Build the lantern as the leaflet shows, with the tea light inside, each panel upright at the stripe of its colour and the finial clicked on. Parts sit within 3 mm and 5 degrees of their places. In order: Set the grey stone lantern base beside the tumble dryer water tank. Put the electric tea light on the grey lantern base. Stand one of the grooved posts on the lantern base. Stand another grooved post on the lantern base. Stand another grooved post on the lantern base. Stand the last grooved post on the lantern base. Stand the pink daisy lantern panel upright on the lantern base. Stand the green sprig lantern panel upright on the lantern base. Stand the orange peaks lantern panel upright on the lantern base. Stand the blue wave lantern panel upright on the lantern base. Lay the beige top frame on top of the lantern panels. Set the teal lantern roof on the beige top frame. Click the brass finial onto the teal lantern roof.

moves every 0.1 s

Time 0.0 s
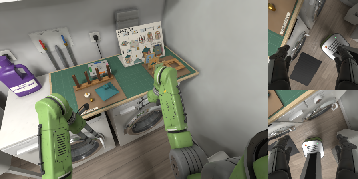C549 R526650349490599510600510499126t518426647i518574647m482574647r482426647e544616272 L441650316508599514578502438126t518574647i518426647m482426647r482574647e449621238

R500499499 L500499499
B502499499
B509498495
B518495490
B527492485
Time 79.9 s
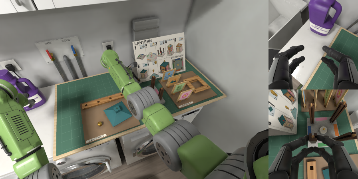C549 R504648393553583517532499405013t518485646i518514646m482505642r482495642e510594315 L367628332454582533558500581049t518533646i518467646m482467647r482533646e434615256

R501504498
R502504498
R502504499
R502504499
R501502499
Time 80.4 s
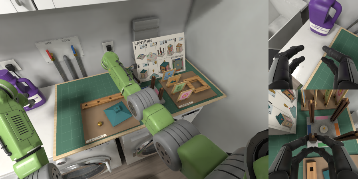C549 R504650393553583517532499405013t518485646i518514646m482505642r482495642e510595315 L367628332454582533558500581049t518533646i518467646m482467647r482533646e434615256

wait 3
R502499498
Rt500517492i500475488m500483491r500516491
Rt500506498i500491497m500494498r500506498
R502498498t500499500i500501500m500501500r500499500
R502497498t500499500i500501500r500499500
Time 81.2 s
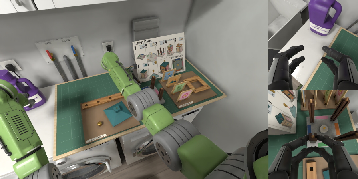C549 R504650393553583517532499405016t518484646i518516646m482506643r482494643e510596315 L367628332454582533558500581049t518533646i518467646m482467647r482533646e434615256

R501497499t500499500i500501500m500501500r500499500
R501492499t500498500i500501500m500502500r500498500
R502486498t500494500i500505500m500508501r500492501
R503477498t500489500i500511500m500515502r500485502
R506471497t500492500i500509500m500515503r500485503
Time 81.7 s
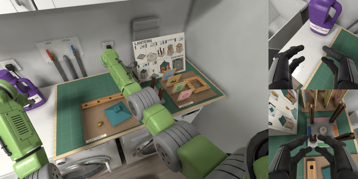C549 R504645393553583517532500405028t518477646i518521646m482514644r482486644e510594315 L367628332454582533558500581049t518533646i518467646m482467647r482533646e434615256

R512467496t500496500m500512502r500488502
R519467494
R529474492r500496501
R538483490500500499500m500502500
R547493489500499499500
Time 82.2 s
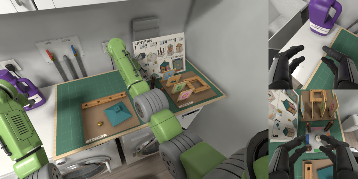C549 R516630390553583518532500405038t518473646i518527646m482526646r482474646e517593311 L367628332454582533558500581049t518533646i518467646m482467647r482533646e434615256

R551500488
R553504487
R554504487
R554504488500500499500
R553504488500499499500
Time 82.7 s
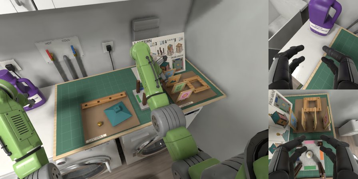C549 R543631384553583520534501406038t518473646i518527646m482527646r482473647e532603301 L367628332454582533558500581049t518533646i518467646m482467647r482533646e434615256

R553504487
R552504487
R551505488500500499500
R549506489
R542508490
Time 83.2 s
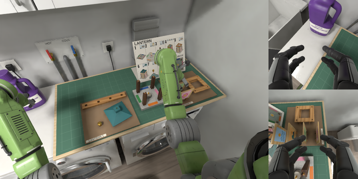C549 R570634378553582520535501406038t518473646i518527646m482527646r482473647e544610294 L367628332454582533558500581049t518533646i518467646m482467647r482533646e434615256

R532510492500500499500
R521511495
R511510498
R505508499
R502504499
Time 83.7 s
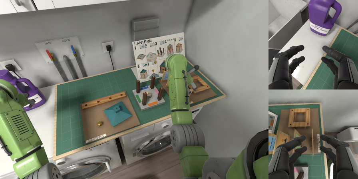C549 R581640376553582520535500406038t518473646i518527646m482527646r482473647e548614291 L367628332454582533558500581049t518533646i518467646m482467647r482533646e434615256

R500501499
hold
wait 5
R500499499
hold
hold
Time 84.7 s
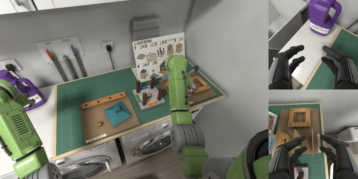C549 R581640376554582520535500406038t518473646i518527646m482527646r482473647e547615291 L367628332454582533558500581049t518533646i518467646m482467647r482533646e434615256

R500505501499499500500t500504500i500495500m500496500r500505500
R501512502498499499500
R503520502497499499500t500504500m500496500r500505500
R504523502t500504500i500496500m500496500r500503500
R504521501499500500500t500505499i500492498m500493498r500508498
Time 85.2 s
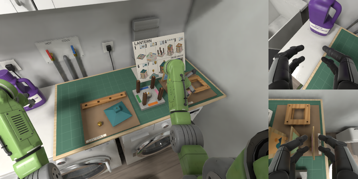C549 R582649378554582518536496407027t518479646i518521646m482521646r482479647e548617292 L367628332454582533558500581049t518533646i518467646m482467647r482533646e434615256

R503515500t500501500i500499500m500499500r500501500
R502509499t500503499i500495499m500496499r500505499
R501504499t500509497i500489496m500489497r500512496
Rt500501500i500499500m500500501r500501500
Rt500497502i500505502m500504502r500495502
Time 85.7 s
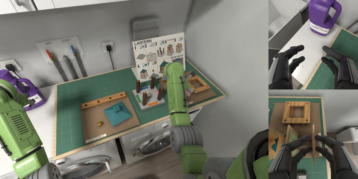C549 R582652378554582518536496407013t518484645i518513644m482515645r482487645e548619292 L367628332454582533558500581049t518533646i518467646m482467647r482533646e434615256

Rr500491503
hold
Rt500503500i500498500m500498500r500503500
Rt500506500i500495500m500495500r500505500
Rr500505500
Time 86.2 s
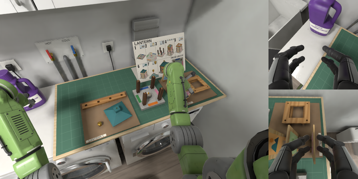C549 R582652378554582518536496407016t518485647i518516647m482517647r482484647e548619292 L367628332454582533558500581049t518533646i518467646m482467647r482533646e434615256

Rt500505500i500495500m500495500r500505500
Rt500505500i500495500m500495500r500505500
Rt500505500i500495500m500495500r500505500
Rt500505500i500495500m500495500r500505500
Rt500505500i500495500m500495500r500505500
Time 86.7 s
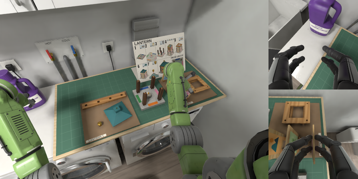C549 R582652378554582518536496407002t518492647i518510647m482510647r482490647e548619292 L367628332454582533558500581049t518533646i518467646m482467647r482533646e434615256

Rt500505500i500499500m500495500r500501500
Rt500501499i500498499r500502499
Rt500511494i500483492m500485492r500517492
Rt500520488i500469482m500472483r500531482
Rt500527483i500461473m500464474r500539473
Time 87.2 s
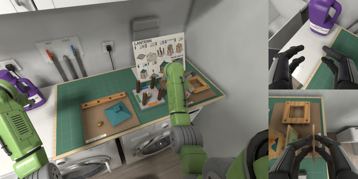C549 R582652378554582518536496407000t518494646i518508646m482507646r482493646e548619292 L367628332454582533558500581049t518533646i518467646m482467647r482533646e434615256

hold
R500494498t500525484i500463474r500537474
R500487498
R500478499500498500500
R500471499499496500500
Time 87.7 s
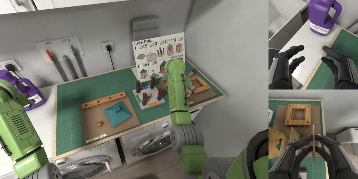C549 R582646378554582519538496408000t518495646i518508646m482507646r482493646e548617292 L367628332454582533558500581049t518533646i518467646m482467647r482533646e434615256

R499469499499491500500
R497471499500486500500
R495474499500483501500
R494475500499482501500
R492476501499482500500
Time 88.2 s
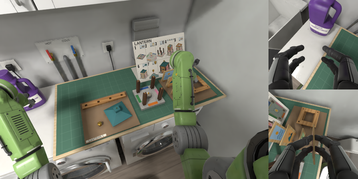C549 R579631379546583532562496422000t518495646i518508646m482507646r482493646e549613289 L367628332454582533558500582049t518533646i518467646m482467647r482533646e434615256

R491478502499482500500
R489479503499482501500
R487480503499482501500
R485481503500482501500
R484482503500482501500
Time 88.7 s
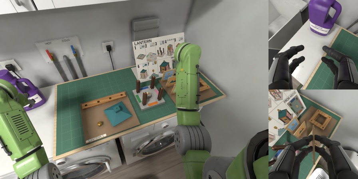C549 R572621381532584544585495447000t518495646i518508646m482507646r482493646e549609288 L367628332454582533558500581049t518533646i518467646m482467647r482533646e434615256

R483484504499482501500
R482486505499482500500
R480488505499482500500
R479489505500482501500
R479490505500482501500e500497507
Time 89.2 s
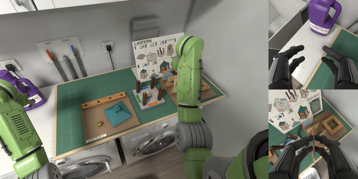C549 R561615385516585551597495478000t518495646i518508646m482507646r482493646e549605289 L367628332454582533558500581049t518533646i518467646m482467647r482533646e434615256

R480491506499482500500e500498509
R479491506499481500500
R478492506499481501500
R478494506499482501500
R478495506500482500500
